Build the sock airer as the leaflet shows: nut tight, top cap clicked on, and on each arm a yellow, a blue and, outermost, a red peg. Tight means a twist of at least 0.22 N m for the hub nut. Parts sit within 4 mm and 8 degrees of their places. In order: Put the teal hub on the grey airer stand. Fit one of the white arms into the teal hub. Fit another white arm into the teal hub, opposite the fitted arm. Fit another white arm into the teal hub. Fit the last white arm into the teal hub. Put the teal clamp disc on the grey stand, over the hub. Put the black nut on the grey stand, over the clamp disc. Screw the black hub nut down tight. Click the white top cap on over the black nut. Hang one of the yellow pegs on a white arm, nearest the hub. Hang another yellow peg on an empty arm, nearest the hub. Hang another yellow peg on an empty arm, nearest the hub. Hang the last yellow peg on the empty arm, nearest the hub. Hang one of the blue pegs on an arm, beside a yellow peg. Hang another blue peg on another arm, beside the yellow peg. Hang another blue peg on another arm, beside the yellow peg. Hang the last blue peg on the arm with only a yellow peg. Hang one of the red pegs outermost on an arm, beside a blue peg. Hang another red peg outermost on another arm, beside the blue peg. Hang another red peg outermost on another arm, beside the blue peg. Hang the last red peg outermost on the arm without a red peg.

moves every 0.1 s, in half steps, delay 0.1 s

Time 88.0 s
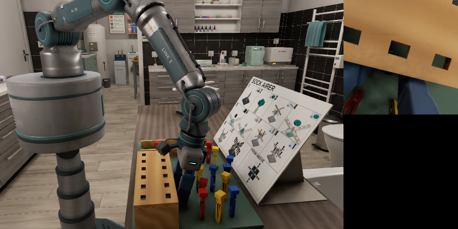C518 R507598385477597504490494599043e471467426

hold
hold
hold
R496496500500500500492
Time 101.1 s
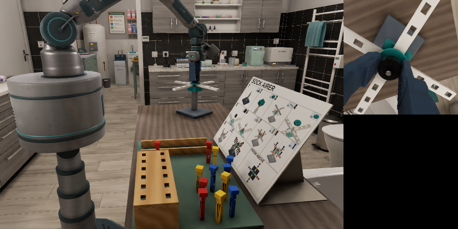C518 R540555572500600500569501572034e471436533

R507502484500612498500
R503502482500612498500
R499502482500610500500
R497502482500610500500
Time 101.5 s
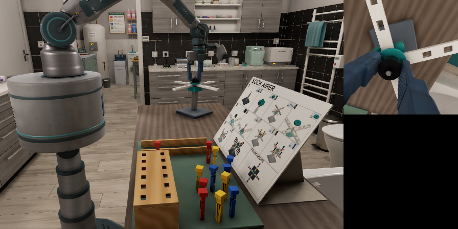C518 R541555569500600500600500501034e472436531

R493502482498608500500
R493502486498590500500
R494502490498564500514
R496502494498534500512
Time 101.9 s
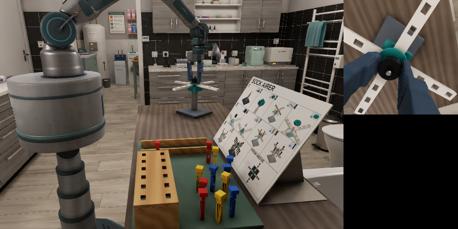C518 R540555566500600500577500437034e471434530

R498502496500514500500
hold
R496496498500500500500
hold
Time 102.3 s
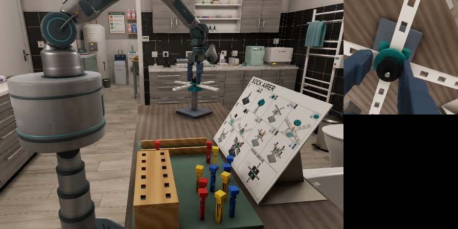C518 R540555566500600500570500429046e471434530

R498496500
R502494496
R504492494500496500500
R504492498500476500500
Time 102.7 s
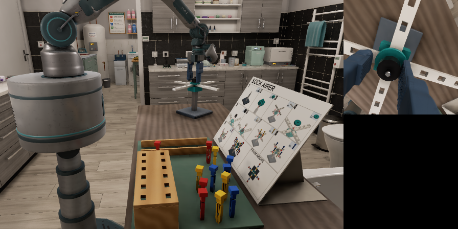C518 R541555565500600500571499429046e471434530

R504496506500450500500
R505498514500418500500
R505498518500392500500
R501496520500382498500
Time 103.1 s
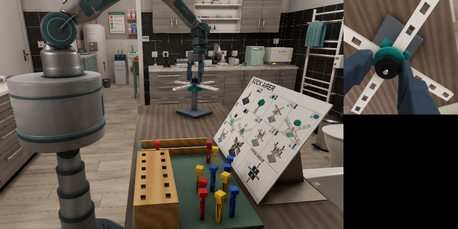C518 R542554567500600500594500466046e472436531

R495498520500380498500
R491498520500380498500
R487498519500380500500
R483498515500380500500
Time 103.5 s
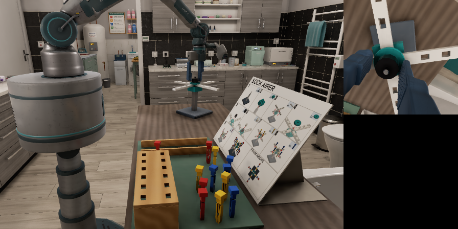C518 R541555572501600499586500551046e471437534

R480498511500380500500
R478496507502380500500
R478496503502380500500
R476496497500380500500
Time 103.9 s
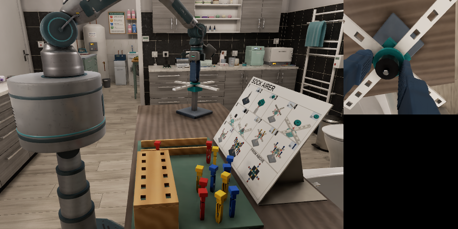C518 R538555574500600500516500599046e469434534

R476498493500380500500
R479498489500380500500
R483498485500380500500
R485496481500380500500
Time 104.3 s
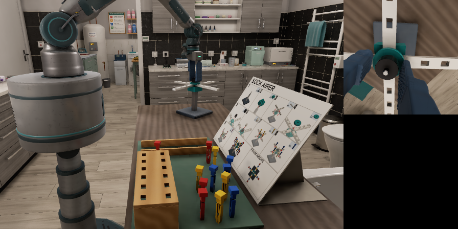C518 R533555573501600500435500576046e467431533

R487498479498380500500
R493498478498380500500
R499498478498380500500
R503498476498380502500
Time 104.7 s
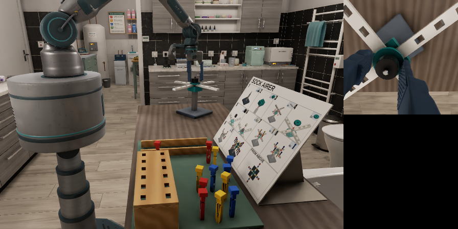C518 R532555569501600500400501499046e467429531

R507496478498380500500
R511496481500380500500
R513498485500380500500
R517498487498380500500
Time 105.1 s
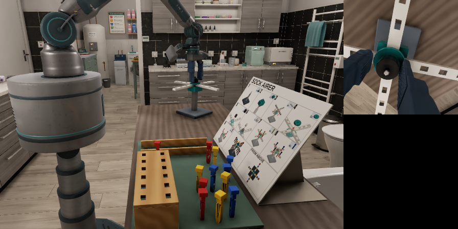C518 R534554565500600501437500423046e468430529

R520498491498384498500
R516498495500404498500
R510498500500430498500
R504496504500462498500
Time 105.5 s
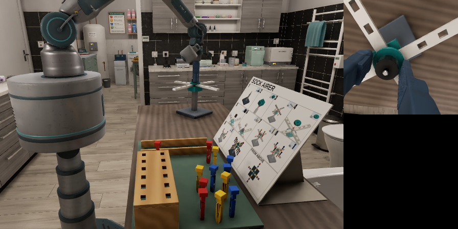C518 R538555563499600500507500400046e470432529

R498498508
hold
R496498502500502500460
R498496500500500500460
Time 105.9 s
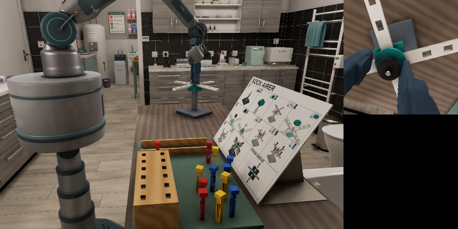C518 R538555564500600500518500402046e470432529

R498496500500500500460
hold
R498496498500500500465
hold
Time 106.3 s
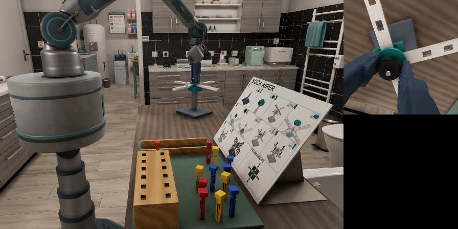C518 R538555565500600500518500402034e470432530

R498496498
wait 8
R494494498500524500500
R490494496500550500500
R486496499500578500500
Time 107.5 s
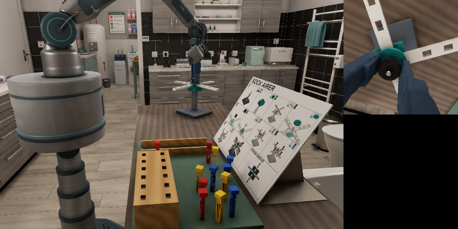C518 R537555565500600499507499400034e470432530

R482496501502598500500
R482496505502608500500
R482496507502610502500
R484496511502612502500
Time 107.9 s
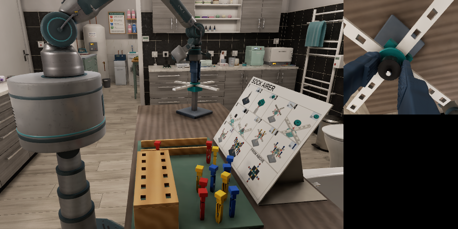C518 R535555565500600499441499420034e468430530

R489496513502612500500
R491496514504612500500
R495496514504612500500
R499496516504612500500
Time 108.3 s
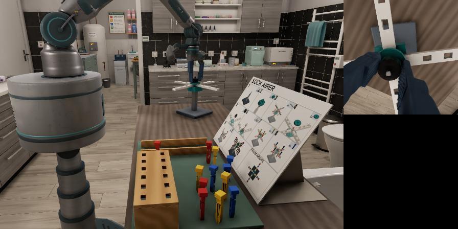C518 R533555568500600499401500488034e467430532

R501496516502612500500
R505496514502612498500
R507496512502610498500
R510496510502610498500
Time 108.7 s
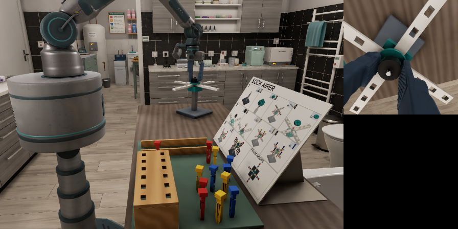C518 R533555571499600499423500564034e468432533

R512496507502612498500
R514496503502612498500
R514496501502612498500
R516496497500612498500
